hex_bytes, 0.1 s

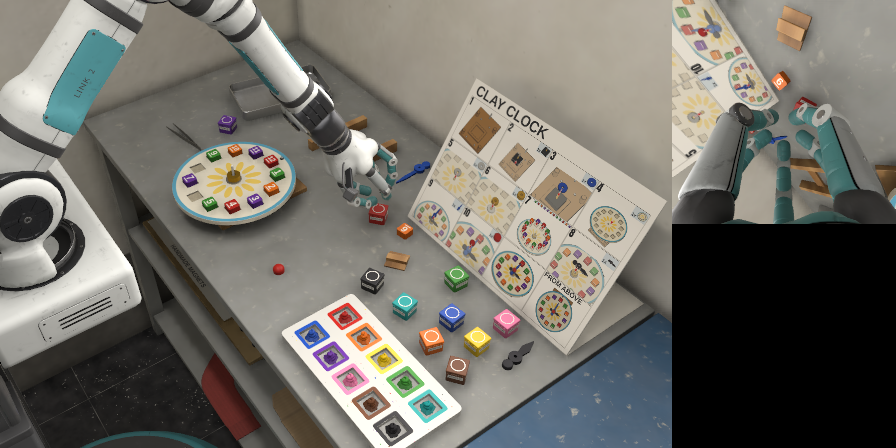R 47 961 1111, 47 87 16, -56 15 81, 32, tips 0 -24 147, 22 -8 146, 14 19 146, -14 19 146, -22 -7 146. Base. Camera 1838, -2 69 73, 100 3 0

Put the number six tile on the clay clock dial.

7EA78284980C7C97F4CCE800800800800800800800800800800800800800800800800800800
